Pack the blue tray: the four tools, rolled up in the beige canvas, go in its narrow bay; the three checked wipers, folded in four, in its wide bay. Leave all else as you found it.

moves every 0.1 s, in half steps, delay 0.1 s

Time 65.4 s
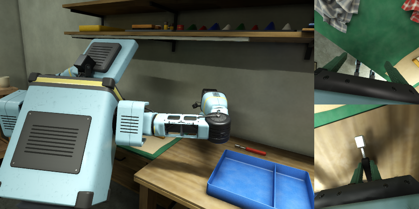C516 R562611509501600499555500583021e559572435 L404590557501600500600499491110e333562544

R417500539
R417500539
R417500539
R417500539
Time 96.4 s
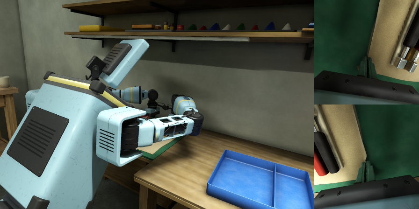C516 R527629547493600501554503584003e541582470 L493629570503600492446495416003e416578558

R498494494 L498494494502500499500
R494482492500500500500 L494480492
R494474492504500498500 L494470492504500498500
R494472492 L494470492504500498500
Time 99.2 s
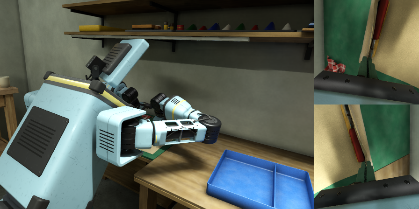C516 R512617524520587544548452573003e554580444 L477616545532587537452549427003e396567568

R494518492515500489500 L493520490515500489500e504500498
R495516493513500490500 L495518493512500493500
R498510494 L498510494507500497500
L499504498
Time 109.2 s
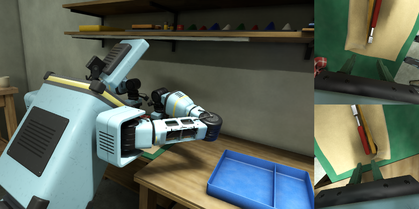C516 R509613512504599513558487580027e553576446 L467610543503600499448500415051e394568569

R553516547480510509497 L524538525504496505472
R539528536484508504500e492504523 L519544518503496503500
R525542522490506502500 L514548512
R511544511 L507546506
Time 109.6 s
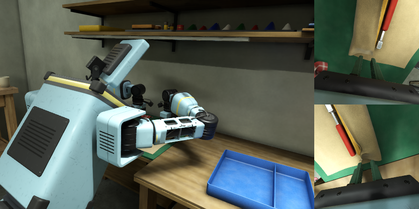C516 R518619520500600500563500577024e551578452 L471620547500600500450500413023e397573568

R503542503 L503538501
R500534500 L499530498
R499526498 L497522499
L498512501
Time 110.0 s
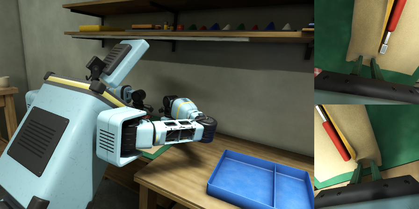C516 R518627521500600500563500577024e551582452 L471627547501600500450501413023e397577568

R500504500
hold
hold
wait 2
R500502500 L500502500
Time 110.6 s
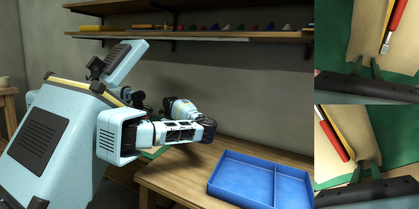C516 R518627521500600500563500577024e551582451 L471627547501600500450501413023e397577568

L500504500
R500502500 L500504500
R500502500
R500504500 L500502500
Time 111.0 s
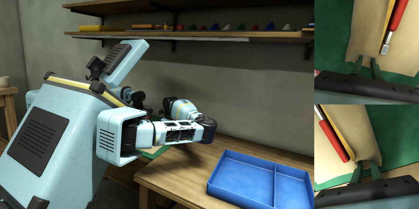C516 R518628521500600500563500577024e551583451 L471628547501600500450501413023e397577568

L500504500
R500502500500500500492 L500504500501500502492
R501502502 L503502503
R504502505500500500492 L504502505500500500492
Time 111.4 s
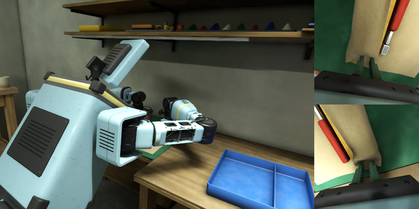C516 R518628521500600500563500577016e551583451 L472628547500600501450501413015e398578568

R505500507 L505502507
R503502507500500500495 L503502507500500500495
R503502507 L503504507
R504502505 L504504505
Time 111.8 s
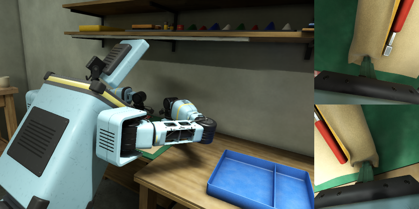C516 R519629522500600500563500577000e551583452 L472629549500600501450500414000e398578568

R503502503 L503504503
R501504502 L501504502
hold
hold
R501492502500500500506 L501492502500500500506
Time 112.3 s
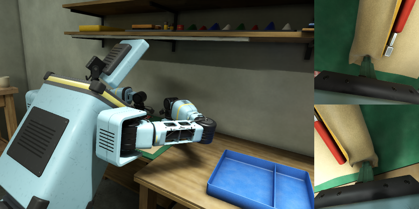C516 R519629523500600500563500577000e551583452 L473629549500600501450500414000e398578568

R500482500500500500513 L500482500500500500513
R495480493502500499500 L496482495
R490486487504500498511 L493486490501500497511
R486492482 L492492486503498497500
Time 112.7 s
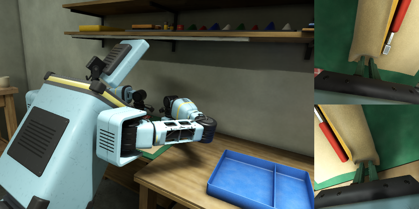C516 R518625521500600501563499577025e551582452 L472625548501600501450501414024e398576568

R486498482504498498510 L491498484504498498510
R486504482503498497500 L490504487504500498500
R487508484 L493508488
R492514491502500499500 L494514492
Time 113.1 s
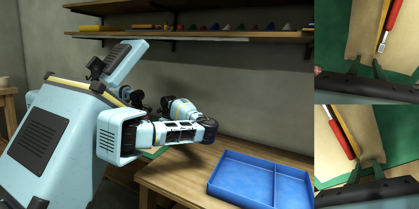C516 R515626517502600503563496578035e552582449 L470626545502600503450504413034e396576568

R499518498 L498518496
R500514500 L500514500
R500504500
hold
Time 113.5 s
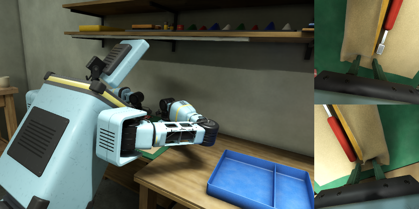C516 R515628517502600504563495578035e552584448 L470628545502600503450504413034e396578568

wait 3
R499502498 L500502500
R498504496 L500504500
R499506498 L500504500
R500506500 L500504500
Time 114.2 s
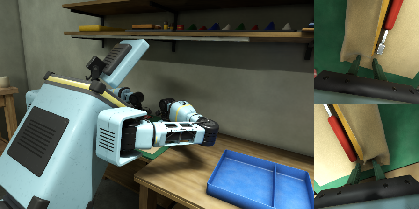C516 R515629517502600504563495578035e553584448 L470629545502600503450504413034e396578568

hold
R500506500
L500506500
R501504502498500501490 L501504502500500500490
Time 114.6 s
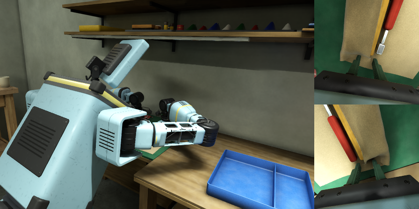C516 R515629517502600504563495578035e552584448 L470629545502600503450504413034e396578568

R503504503 L502504506
R505504507500500500490 L505504507502500499490
R506504508500500500492 L506504508502500499492
R506504508500500500490 L507504510500500500490
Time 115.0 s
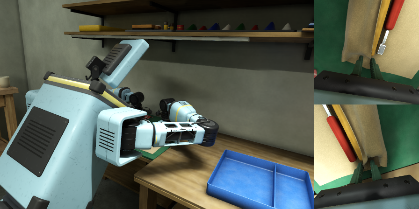C516 R515629517502600504563496578017e552584449 L470629545502600503450504413017e397578568

R506504508500500500492 L507504510500500500491
R506504508500500500494 L506504508502500499494
R506504508 L506504508
R505504507 L506506508
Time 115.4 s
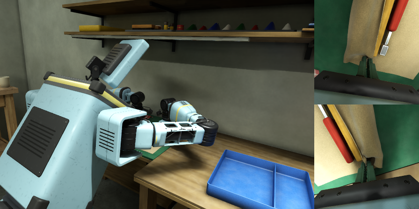C516 R516629519502600504563496578005e552584450 L471629547503600504450504413005e397578568

hold
L502504504
hold
hold
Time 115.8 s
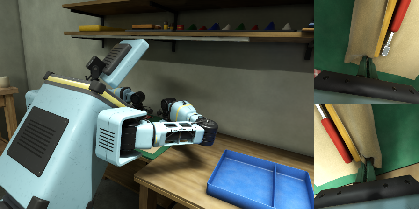C516 R517629519502600504563496578005e552584450 L472628547503600504450505413004e397578568

hold
hold
hold
hold
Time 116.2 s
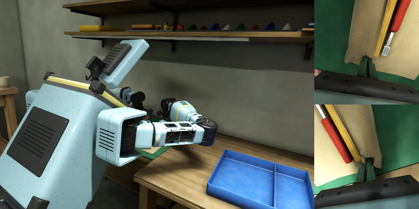C516 R517629519502600504563496578005e552584450 L472628547503600504450505413004e397578568

R502502504
R504494505497500499500 L500494506496500502500
R506484504496498500495 L501484508495500504500
R507476506496496502500 L501478508495500504500
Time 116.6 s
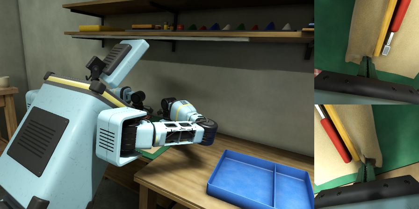C516 R517627520502600502562497578003e552583451 L472627548501600502450502413002e397578568

R507474506497496503500 L503476507496500502495
R508476508 L505476511
R509478511 L508480514
R511480515 L508480514
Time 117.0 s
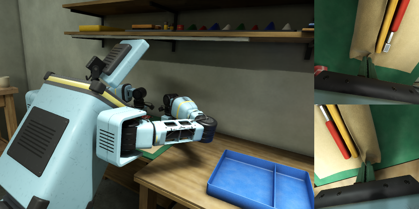C516 R519622522500600501561499580003e551581452 L473622551500600500450500413002e398575568

R513480514 L507480517
R512480512 L507480517
R510482513 L509480516
R510484513499500498500 L508484514
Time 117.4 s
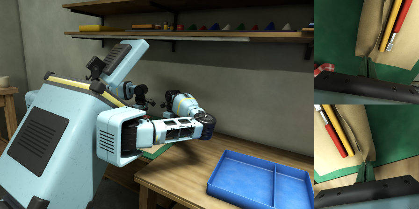C516 R522618525500600501561499579003e550579455 L475617554500600500450500413002e399573567

R508486509 L507488510
R504492505 L502492506
R501498502 L501496502501500502500
hold
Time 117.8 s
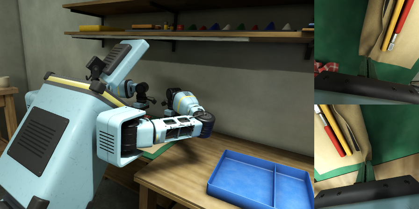C516 R523616526501600500561499580003e550578456 L475615556500600500450500413002e400572567

hold
R500500500
R501498502499500503500 L501500502499500498500
R509494505495496504500 L505496511496502495500
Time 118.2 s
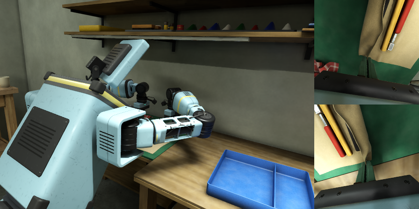C516 R523615527500600500561500580003e550578456 L476615556500600500450500413002e400572567

R515492511490494507500e492478517 L509492520494504492500
R520490516489494509500e490468517 L511490526493504488500e487498505
R520490517489494509500e487478521 L514492527493504488500
R520496517491494508500e487490521 L515496526493504490500
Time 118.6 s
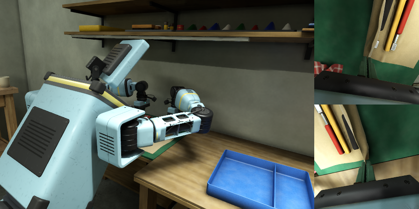C516 R527613530494600492556510582003e547573460 L478613561508600495447500415002e398572568

R521504519493494505500e487490521 L515504526494504492500
R520508522496498502500e487484521 L514510527
R518510523 L514512527
R517514521 L515516524
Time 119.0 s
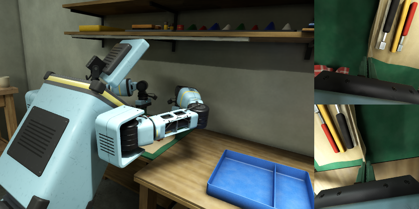C516 R531615534492599488554514583003e544571465 L481615567511599492446499416002e399574567

R517518521 L514518522
R517520519 L513520521
R514522518 L511520521
R513524516 L510522519
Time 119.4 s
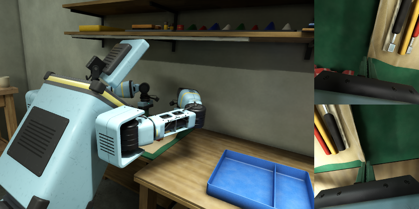C516 R534619539492599488554514583003e542573468 L484619572511599492446499416002e403576566

R513524514 L510524518
R512526512 L509526516
R512528512 L508526514
R511524511 L505522513
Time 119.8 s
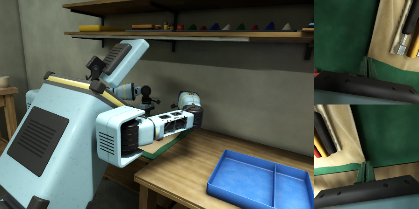C516 R537625542492599488554514583003e540576471 L487625575511599492446499416002e405579565

R509518507 L505518511
R505510502
hold
hold
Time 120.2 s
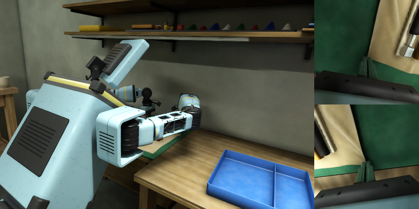C516 R537627543492599488554514583003e540577472 L487627576511599492446499416002e406580564

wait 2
R503500501500500500514 L498500501
R504498505500500500518
R503496507
R504492509
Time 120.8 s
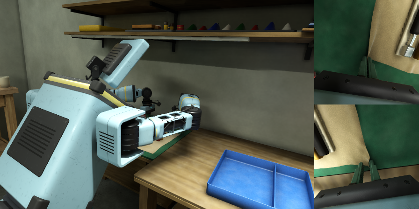C516 R538627544492599488554514583021e539577473 L487627576511599492446499416002e406580564

R503494507
hold
hold
hold
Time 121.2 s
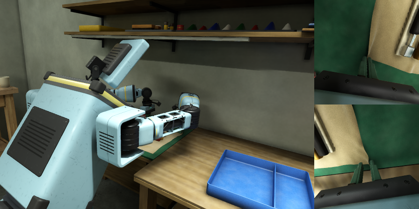C516 R539626545492599488554514583021e538576474 L487627576511599492446499416002e406580564

R504482505
R506464508500500500503
R498452505503496497500
R490448496508494494504e514468481
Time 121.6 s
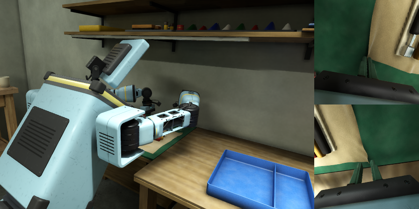C516 R539620546493599489553513584024e537573475 L487627576511599492446499416002e406580564

R480450483512494493500e528466462
R471456473512492493500e532476452
R462466471510492493500
R453478470508496494500
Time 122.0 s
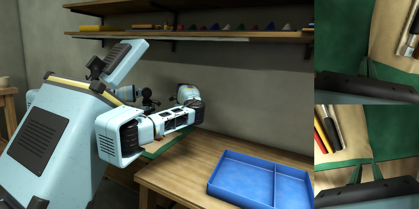C516 R533610541499600498549502587028e543568466 L487627576511599492446499416002e406580564

R445488473
R443498474500500500503
R442504475
R440506476
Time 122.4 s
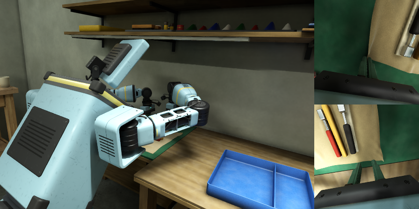C516 R520609535501600500549499587031e545568463 L487627576511599492446499416002e406580564

R441506477
R441504477e498494501
R442504477501498502500
R445504478
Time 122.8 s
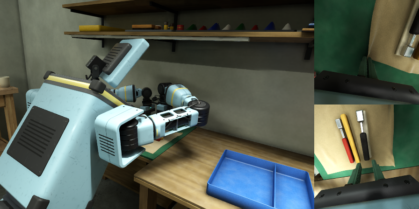C516 R507610530501600500548499588031e545567463 L487627576511599492446499416002e406579564

R452506479
R458504483
R466504486
R476502490
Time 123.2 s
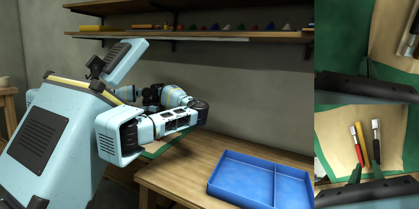C516 R498611525500600500548500588031e544568464 L487627576511599492446499416002e406579564

R489500494
hold
hold
hold
R498508510500502500521
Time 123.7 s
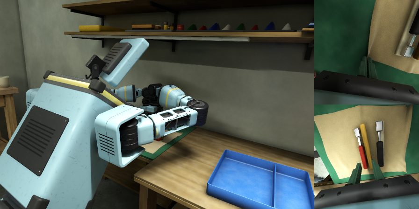C516 R496611525500600500548500588031e544568465 L487627576511599492446499416002e406579564

R495516519500504500540
R494518522500506500540
R493516520500506500540
R493516520500504500535
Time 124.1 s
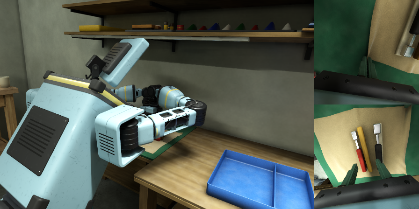C516 R495614528500600500551500586068e542570468 L487627576511599492446499416002e406579564

R495518519500504500529
R495522515
R498526510500502500500e495506509
R498526505
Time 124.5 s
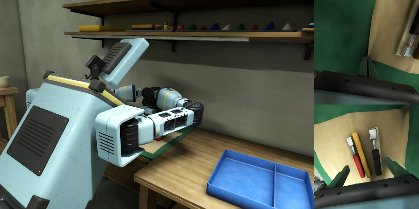C516 R494619532500600499553500585104e540571471 L487627576511599492446499416002e406580564

R499526503
R500526500
R500526500
R500524500
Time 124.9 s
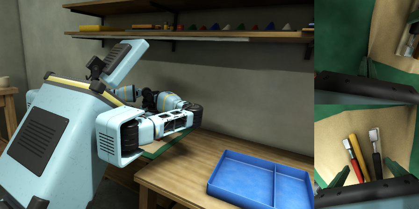C516 R494624533500600500553500585104e540574471 L487627576511599492446499416002e406580564

R500522500
R500512500
hold
hold
